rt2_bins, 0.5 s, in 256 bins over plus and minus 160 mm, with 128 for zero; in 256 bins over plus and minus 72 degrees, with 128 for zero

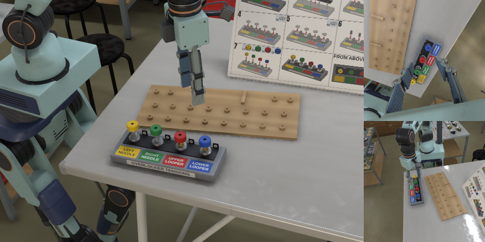R 543 -79 207, 0 0 -100, 73 -69 0, 60. Base. Camera 1003 -885 870, -40 66 -63, 88 46 -8

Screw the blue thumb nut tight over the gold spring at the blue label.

1 128 128 128 128 128 128 145 128 128 128
